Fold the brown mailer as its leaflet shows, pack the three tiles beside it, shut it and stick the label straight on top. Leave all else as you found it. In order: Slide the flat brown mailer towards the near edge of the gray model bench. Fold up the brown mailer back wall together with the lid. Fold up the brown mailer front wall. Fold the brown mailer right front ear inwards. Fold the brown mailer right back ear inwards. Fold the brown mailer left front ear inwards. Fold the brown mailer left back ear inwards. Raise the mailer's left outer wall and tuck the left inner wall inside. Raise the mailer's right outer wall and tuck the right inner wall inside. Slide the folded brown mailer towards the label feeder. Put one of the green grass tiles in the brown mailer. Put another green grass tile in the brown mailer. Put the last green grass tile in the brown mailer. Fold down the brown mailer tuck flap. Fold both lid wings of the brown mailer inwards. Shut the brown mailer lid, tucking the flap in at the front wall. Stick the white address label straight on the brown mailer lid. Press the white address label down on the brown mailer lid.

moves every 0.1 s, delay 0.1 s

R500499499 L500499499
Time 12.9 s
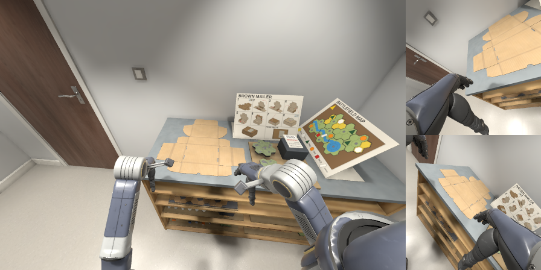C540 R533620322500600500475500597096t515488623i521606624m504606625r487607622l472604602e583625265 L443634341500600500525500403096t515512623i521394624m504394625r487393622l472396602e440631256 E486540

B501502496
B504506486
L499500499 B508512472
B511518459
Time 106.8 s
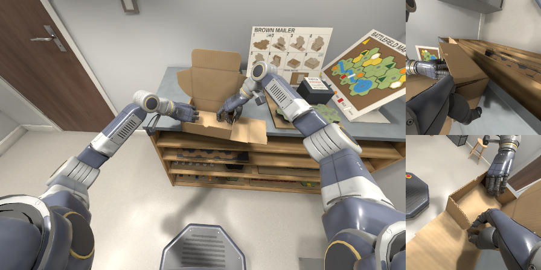C551 R531621370520598500402520503024t518548622i520562625m505612622r487610620l471609600e579580306 L475622375501572570404481521036t515477624i521427625m503424624r487423621l471428609e403601293 E503551

Lm500505500l502499500
hold
Lm500502500
R501507500t500504498i500491497m500499501 L496514502t500506500i500494500m500495500r500494500l500494500
R500503500500500498500t500501499i500497499 L498510501503501500500t500515500i500483500m500486500r500487501l500486500
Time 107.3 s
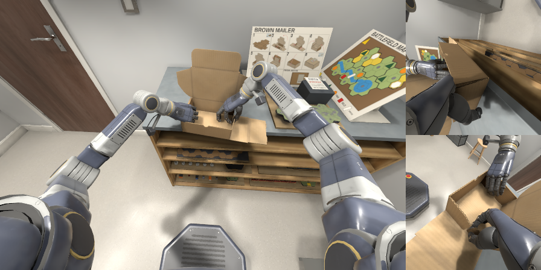C551 R531621370520598500402520503024t518548622i520562625m505612622r487610620l471609600e579580306 L475622375501572570404481521034t515477624i521427625m504429625r488428621l473426609e403601293 E503551

R500499500500500500500t500499500i500501500m500501500r500501500l500501499 L500506500502501500500t500522500i501472499m500479501r500484501l500483499
R500495500t500499499i500503500m500503498r500503499l500502498 L502502499501500499500t500526500i501463496m500476501r500480500l500482496
R499491499t500498500i500504500m500505497r500504498l500504497 L504499498499500499500t500525497i502459490m500475498r500478499l500481491
R498486498500504499500t500497500i500504500m500505496r500505497l500504497 L505498498496501498500t500517497i503464486m500482498r500482498
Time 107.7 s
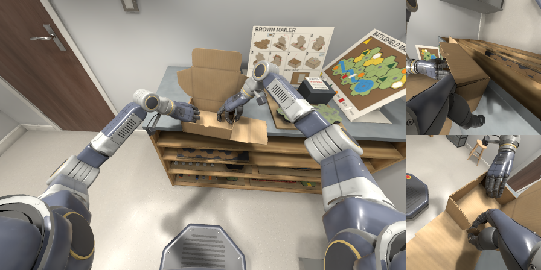C551 R531621369519598499402519503028t517545622i520564625m505612622r487611620l472608600e581580305 L476621375501572569404482521075t515498625i519407626m504408626r488411622l472408608e403601292 E503551

R497481496500508499500t499475503i500521501m500512492r500508494l500508493 L505496498494500497500i503482490r500488498l499490494
R495476493500512499500t498459503i500529501m500510492r500517487l498513487 L503495498493499496500i500506504r500493499l499493496
R494471492500513500500t499455502i500533500m500512491 L503496499492499496500i499516509
R498464490501509505500t499459496i501529495r500510492l498508491e512490496 L503497500492500497500i499516509
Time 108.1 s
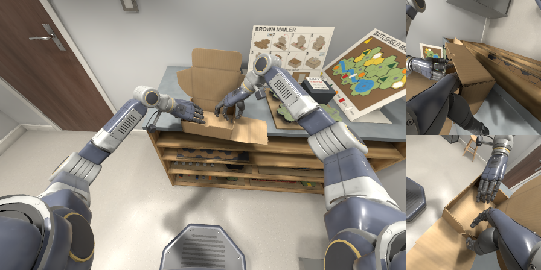C552 R530613367520598497403520514063t516525625i520582626m505623614r487620613l472616593e582577304 L477620374504578562403488522096t515515622i522375614m504391624r487392620l472396602e405599294 E503551

R504463486502504510500t500470492i501524490r500503497l499504495 L503496500492500497500
R517479477503502513500t501473488i500523485l499502498 L503497500491499498500
R529499469503502514500t500476485i500520485 L503498500491499499500i500501500
R534508466504503513500t498484489i500513490 L503498499491500500500
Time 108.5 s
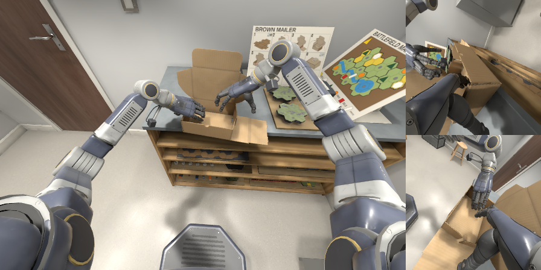C552 R532600361507600499403507523096t516480619i521615618m505630609r487630605l469625583e591578299 L479619374508585551403495522096t515515622i521390623m504391624r487390620l472392600e407596298 E503551

R534510466504503513500t499493493i500507495 L502499499491500502500
R532510467503503513500t499498496m499500499e517535452 L501500500491499502500
R530511467503503513500i500501498e511533452 L501500500491499502500
R528513468503503513500i500500499 L501500500491500502500
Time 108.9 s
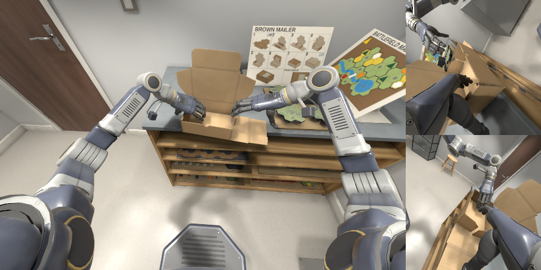C552 R546603347487599505405486528096t515465608i521630608m504630609r487630605l469625583e602595278 L480619373506592539402497522096t515515622i521392623m504391624r487390620l472392600e410592303 E503551

R526517468503503513500 L501501500491500502500
R520527469504504513500 L501501501492500503500
R512536470505505513500 L502501501492500503500
R507539470505505513500 L502500501491499502500
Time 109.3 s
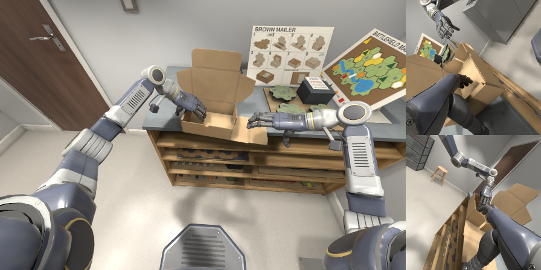C552 R556611333467594513412465532096t515464606i521629607m504630608r487630605l469625583e598612256 L480619374502597526403496522096t515515622i521391623m504391624r487390620l472392600e414588308 E503551

R504540471505504512500e455532461 L501501501491499502500e512486511
R503540473505504513500e451525468 L501501501491500503500
R502540475505504513500e449520477 L502501502491500503500
R500539481504504511500 L502502502491500503500
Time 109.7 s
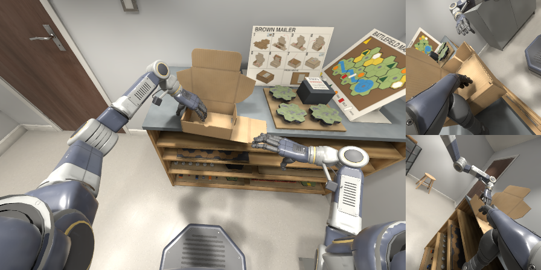C551 R558629321450583524424445534096t515464606i521630607m504630608r487630605l469625583e578627238 L481620374499599512403496522096t515515622i521391623m504391624r487390620l472392600e419582313 E503551

R499537488503502509500 L502502502492500503500
R498535497503500507500 L501505501
R497533505503500506500 L500510499
R499524515502500504500 L499512499500499500500
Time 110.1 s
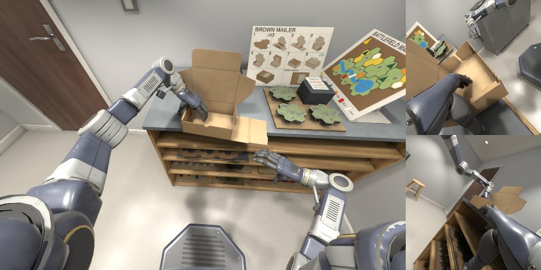C552 R558645317439573531435431533096t515464606i521630607m504630608r487630605l469625583e563631235 L482621375495600501403495523096t515515622i521391623m504391624r487390620l472392600e426578316 E503551

R502514525501501502500 L499511499
R505507533
R506502536500501500500 L499508499
R504500524e521493513
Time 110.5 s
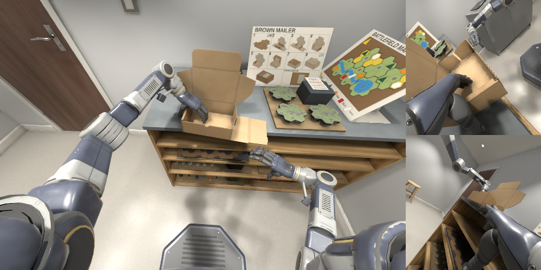C551 R558653327436569533438428532096t515464606i521630607m504630608r487630605l469625583e573629240 L482624375497600501402497522096t515515622i521391623m504390623r487390620l472392600e426580316 E503551

R501499509e508497503
hold
Lm499500502
hold
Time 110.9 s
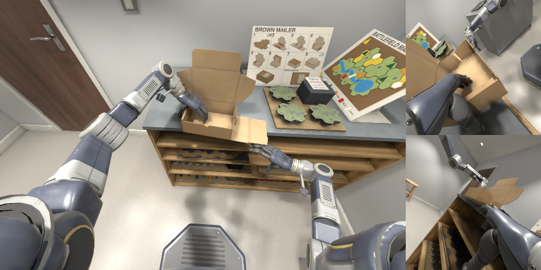C551 R559653334436569533438428532096t515464606i521630607m504630608r487630605l469625583e578627244 L482624375498600501402498522096t515515622i521391623m504391623r487390620l472392600e426580316 E503551

hold
R502486500t500506506i500492507m500492507r500491507l503493508
R503473500500501500500t500512510i500488510m500488510r500488510l503490511
R505470502499503499500i500488510m500489510r500488509l502489511
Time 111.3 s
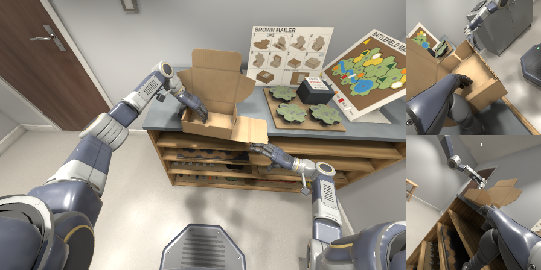C551 R560648334436569533438428532096t515467609i521626610m504627611r487626608l470622587e578627244 L482624375498600501402498522096t515515622i521391623m504391623r487390620l472392600e426580316 E503551

R506472505499506499500t500508506i500487508m500489508r500488508l501489510
R508474509499509498500t500505503i500487508m500488507r500488508l500489509
R508475511498511498500t500504502i500488507m499488506r500489506l500490507 Lm500500502
R506475513498511498500t500504502i500489505m499489504r500488504l500490506e502499497 Lm501501502
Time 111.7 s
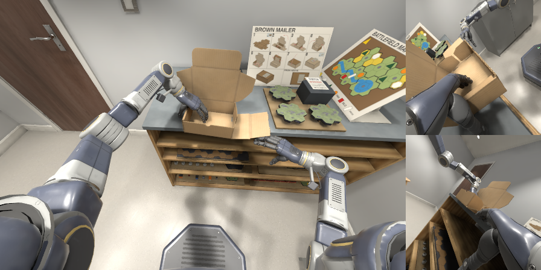C551 R563637337442572539440430540096t515478617i521611622m505610623r487611620l472608600e578627242 L482624375498600501402498522096t515515622i521391623m502389623r487390620l472392600e426580316 E503551

R504475514498511497500t500505503i500488503m499490502r500488501l500496503e504498498
R501474513497511497500t500507504m499495500r500494500l500496502e505498500 Lm503504502
R498473513497510497500t500508504m499496499r500496500
R495473513497505496500t500511504 Lm504507502
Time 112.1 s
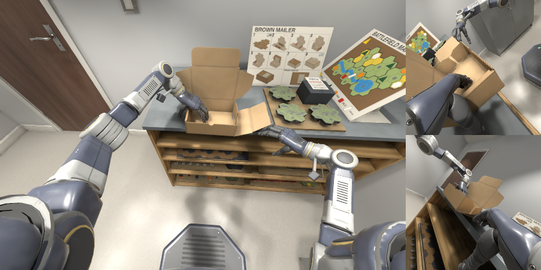C551 R564626343452576544445435552096t515484621i521597626m504598626r487599622l472599605e579627241 L482624375498600501402498521096t515515622i521391623m501386623r487390620l472392600e426580316 E503551

R493472513497501496500t500511503
R490472513496497496500t500505501i500497500m500499500r500499500 Lm504508502
R488472513496494496500t500516503i500490500m500496500 L498507498m504509503
R485473512496491495500t501521503i500488501m500494500
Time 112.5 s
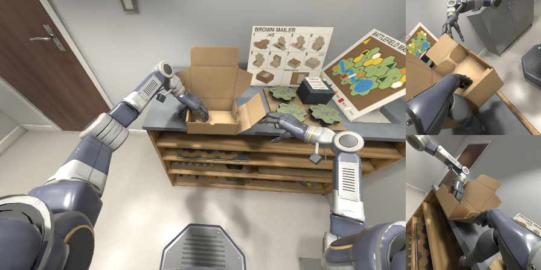C551 R561614349457581540441442555085t515495624i521595626m504595625r487598622l472598606e587622247 L482624375498600501402498521096t515515622i521391623m504388623r487390620l472392600e426581316 E503551

R483475512497489495500t500501499i500504499m500503500 Lm502509503
R481477512497489495500t500492498m500506500e521471533
R479479512497488495500i500510499m500507500e517470534 Lm501509502
R476482512497488495500i501507499m500502500
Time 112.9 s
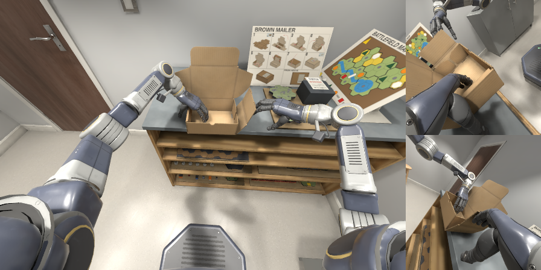C551 R554603354458586528428450547080t515500625i521593626m504596625r488597622l472598606e598610261 L482624375498600501402498522096t515515622i521391623m505389624r487390620l472392600e426581316 E503551

R475485512497489495500i501505499 Lm500509502
R474487512497489495500i501504499m500499500
R473490512498489494500
R472494512498489494500i500503500
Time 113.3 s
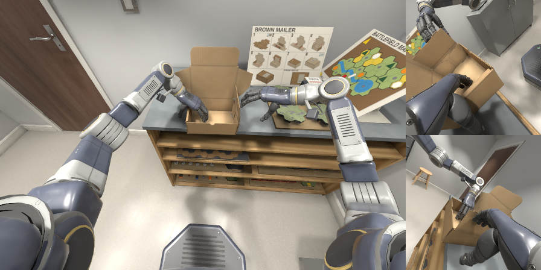C551 R543597359461591516417458536086t515497624i521598625m504597625r488597622l472598606e601599276 L482624375498600501402498522096t515515622i521391623m505391623r487390620l472392600e426581316 E503551

R471498511498489494500
R472502511498491493500i500503500e488479528 Lm499507503
R476505509498493492500
R485504505499496495500i500501500 Lm499506503
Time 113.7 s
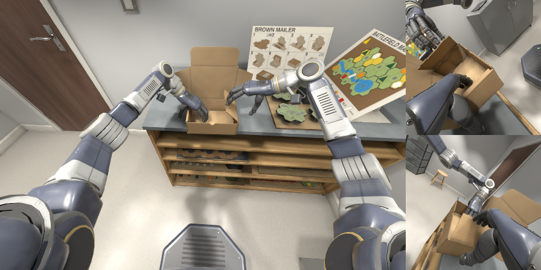C551 R532597364469595508408468523086t515497624i521598625m504597625r488597622l472598606e596589290 L482624375498600501402498522096t515515622i521391623m505391624r487390620l472392600e426580316 E503551

Lm499506502
hold
R500501500500500500500i500500499
Lm499506502
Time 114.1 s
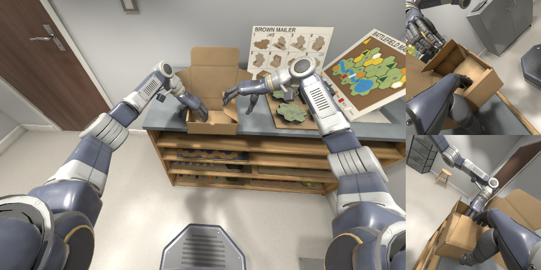C551 R529597364471596507407471521086t515497624i521598626m504597625r488597622l472598606e594587293 L482624375499600501403498522096t515515622i521391623m505391624r487390620l472392600e426581316 E503551

hold
R499501501500499499500i500499500
R499507509500494497500 Lm498506502
R497513517499489494500m500501500
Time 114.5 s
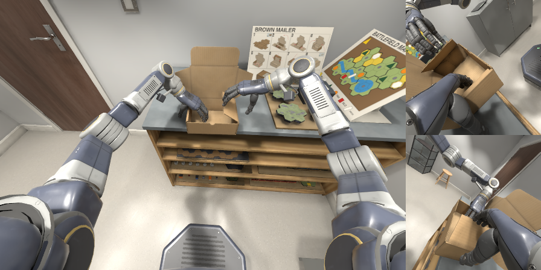C551 R529598365472596506406471519085t515497624i521598625m504596625r488597622l472598606e594586294 L482624375498600501403498522096t515515622i521391623m504391624r487390620l472392600e426581316 E503551

R496517520499487493500i500498501 Lm499505502
R496518518499488492500
R498520511499493490500
R501522505500498489500m500500501
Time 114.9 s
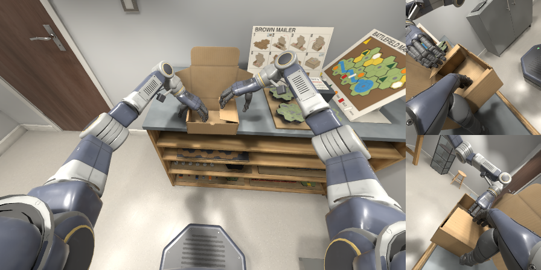C551 R528606373482598500402482502085t515497624i521597625m504597625r488597622l472598606e584579304 L483624375499600501403498522096t515515622i521391623m504391624r487390620l472392600e426580316 E503551

R504523502500500489500 L498508499
R506523500500501490500
R507522500500501493500e501501499
R507521500500500495500m499499500
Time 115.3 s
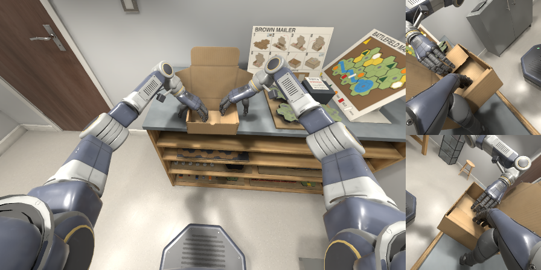C551 R531615374497600500400497502086t515497624i521597625m504598626r488597622l472598606e581578305 L482624375499600501403498522096t515515622i521391623m504391624r487390620l472392600e426581316 E503551

R504513499
Ri499499500
Rm500499500
R500500500
hold
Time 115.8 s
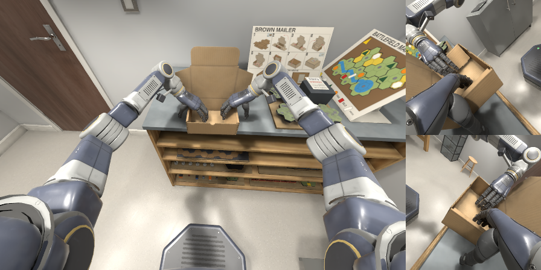C551 R532620373500600500400500502086t515497624i521597625m504597625r488597622l472598606e582579305 L483624375499600501403499522096t515515622i521391623m504391624r487390620l472392600e426581316 E503551

Rt501507500i500501500m501501500r500493500l500493503
Rt503519501r499487501l497490504
Rt503527502m500501500r497488501l497488504
Rt503526500i500495500m500494500r500498500l498488503 Lm498505502
Rt503525498i501487502m500487500r501487500l498488502
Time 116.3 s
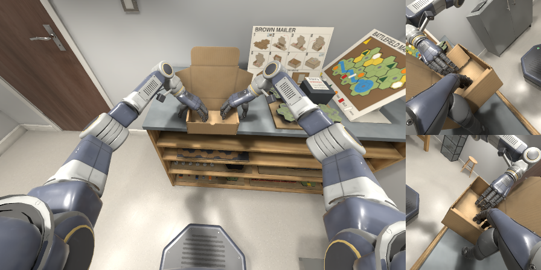C551 R532620373500600500400500501066t518517626i521598625m504598625r486590622l470587610e581579305 L483624375499600501403499522096t515515622i521391623m504391624r487390620l472392600e426581316 E503551

Rt503526495i502487501m499490501r500489500l499488502
Rt503522495i503486501m499487499r498491501l500488501
Rt502516496i502487500m499487498l500488500
Rt502524491i501487499m500487498r499497500l501488500
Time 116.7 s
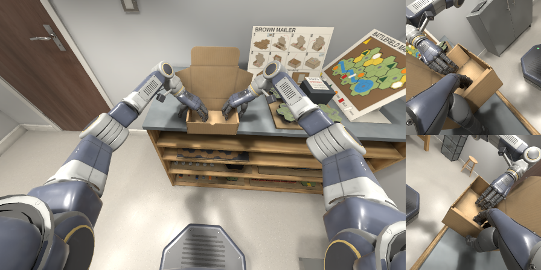C551 R533620374500600500400500501029t520539624i523583627m503584625r485581623l468574612e581579305 L482624375499600501403499522096t515515622i521391623m504391624r487390620l472392600e426581315 E503551

Rt501524491i500487499m501488497l501488499
Rt500524490i500487498m501488496r500498500l501488499
Rt499524490i500487498m501488496l502488499
Rt498524490i499488498m500488496 Lm499504502
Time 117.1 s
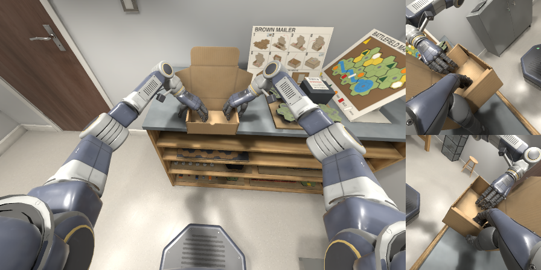C551 R533620373500600500400500501019t520540625i524575626m504574623r485579623l467568612e581579305 L482624375499600501403498522096t515515622i521391623m504391624r487390620l472392600e426581316 E503551

Rt496524490m500488496
hold
hold
hold
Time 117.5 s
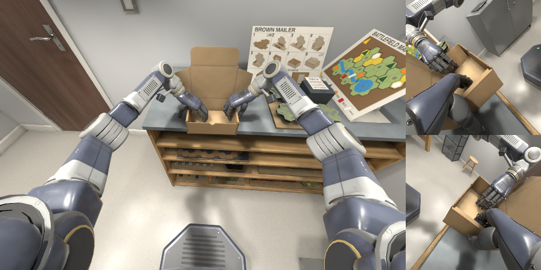C551 R533620373501600500400501501011t518542624i524569625m503567622r485578623l467564612e581579305 L482624375499600501403498522096t515515622i521391623m504391624r487390620l472392600e426581316 E503551

Rt495513493i499494498m501489495l503493499
Rt494514493i499492498l503492499
Rt494516492i499492498l504492498
Rt494522489i500492498m501492496l504492498
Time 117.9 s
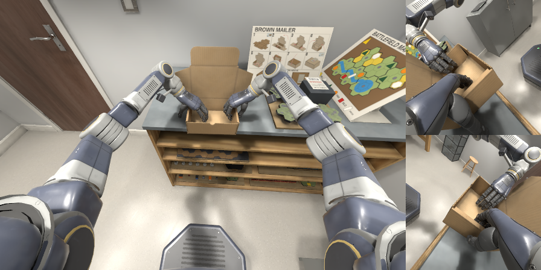C551 R533620373500600500400501501010t517540624i523566625m504564620r485578623l467561612e581579305 L482624375499600501403498522096t515515622i521391623m504391624r487390620l472392600e426581316 E503551

Rt495526487i500493498l504492498 Lm499504502
Ri500493498m500495498
hold
hold
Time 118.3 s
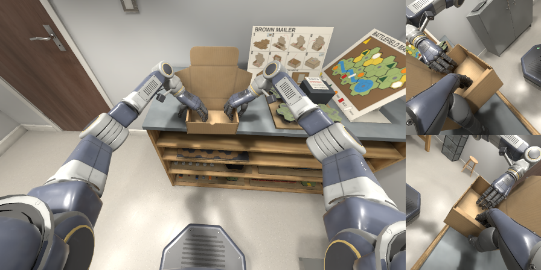C551 R533620373501600499400501501004t515542623i523562624m504561619r485578623l466559611e581579305 L482624375499600501403498522096t515515622i521391623m504391624r487390620l472392600e426581316 E503551

R499499499508501500500 Lm499503502
R500499497515500499500
R500499496517500499500
R499499497518500499500
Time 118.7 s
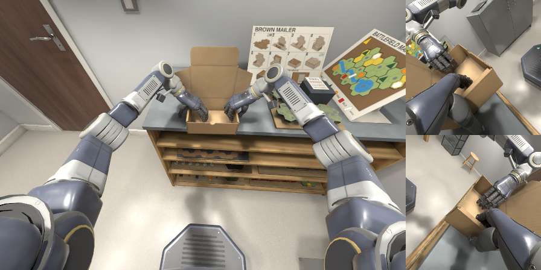C551 R533620373502599513400502500004t514543623i524562624m504562619r485578623l466559611e586582301 L482624375499600501403499522096t515515622i521391623m504391624r487390620l472392600e426581315 E503551

R499499497518500499500
R499499497518500500500l503493498
R499499497518501500500t499522489e514515479 Lm499503501
R499499497518501500500l503493498
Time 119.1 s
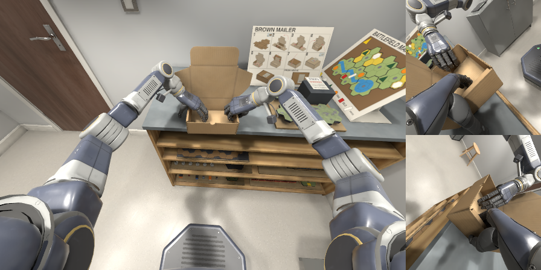C551 R533620372503592539400503500004t513543623i524562624m504562620r485578623l467559611e593589293 L482624375499600501402499522096t515515622i521391623m504391624r487390620l472392600e426581315 E503551

R499499497518500500500
R499499497518500500500
R499499496518500499500
R499500497517500499500
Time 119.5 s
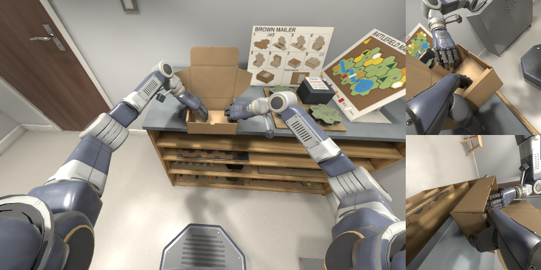C551 R533620372504579561400505501004t513543623i524562624m504562620r485578623l466559611e597597283 L482624375499600501403498522096t515515622i521391623m504391623r487390620l472392600e426581315 E503551

R499502498511500500500 Lm499502502
R499505499
R499508499
R499510499 Lm500503502
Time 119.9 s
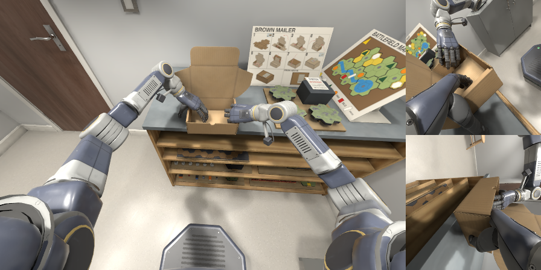C551 R533620372505571570400505502004t513542623i524562624m504562620r485578623l466558611e597602278 L482624375499600501402498522096t515515622i521391623m504390623r487390620l472392600e426581316 E503551

R499511499
R499512499
hold
hold
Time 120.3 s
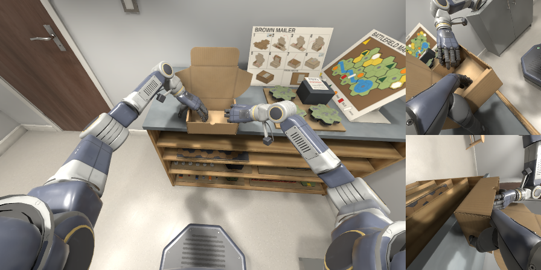C551 R533621373505572569400505502004t512542623i524562624m504562619r485578623l466558611e597602278 L482624375498600501402498522096t515515622i521391623m504390623r487390620l472392600e426581316 E503551

R499513499t500517492i499496499m500497498l503496499
R499514499t500506498i500499500m500499500l501498500
R500515499t500499500i500501500m500501500r500501500l500501500
R500516500t501498500i501502500m500502500r500503500l500502500 Lm500504503
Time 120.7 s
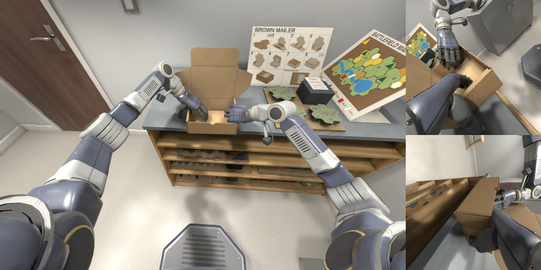C551 R533621373505572569400505502006t511541623i524562624m503562619r485578623l465559611e597602278 L482624375499600501402498522096t515515622i521391623m504390623r487390620l472392600e426581316 E503551

R500516500t501498500i501504500m500504500r500504500l501503500
R501516499t501498500i501505501m500505501r500505500l501505499
R502517500t502486500i499507501m500509503r501503499l503512499 Lm501504502
R502517500t504483500i498505501m500508504r502499499l505511499
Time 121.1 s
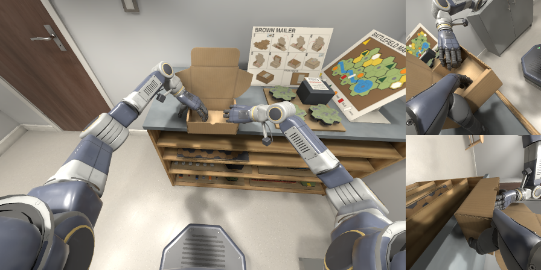C551 R533622373504573569400504502015t511536623i525566624m503566620r485583623l466562611e597603278 L482624375499600501402499522096t515515622i521391623m503390624r487390620l472392600e427581316 E503551

R503517500i497503501m500505504r502495499l504509499
Rt502494501m501500503r502493499l502505499
Rt500500501i499501500r501493500l502502499 Lm501505501
R504516501504499499500r501493500
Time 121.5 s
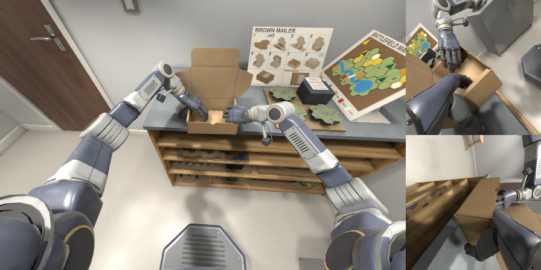C551 R533622373504573568400504502035t515521624i522571625m504572625r487578622l470574609e597603279 L483624376499600501402499522096t515515622i521391623m504390624r487390620l472392600e427581316 E503551

Rt500501500r500495500
Ri499500500
R504515500
R504512500 L501505500500495504500m501505502
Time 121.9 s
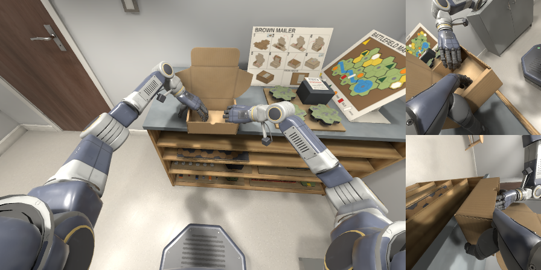C551 R533622373505573568400504503034t515522624i521571625m504571625r487572622l472574609e597603279 L483624376499600501402498522096t515515622i521391623m504390623r487390620l472392600e427581316 E503551

R504509500 L503503500500490504500
R504506500e501504493 L503502501500487504500
R503503500e502502494 L503501503500487503500
L502501508500492503500
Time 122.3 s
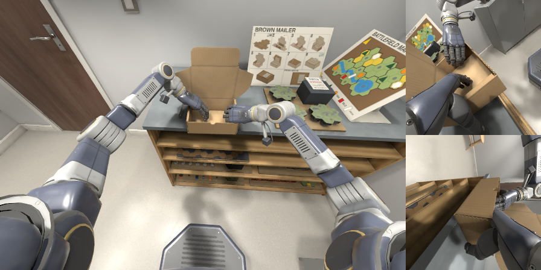C551 R533622372505573569400505502034t515522624i521571625m504571625r487572622l472574609e597602278 L484623375497600500400497508096t515515622i521391623m507392624r487390620l472392600e424582315 E503551

L501501512m497502501
L501502509500499502500
R503505499 Lm497501500
Lm497500500
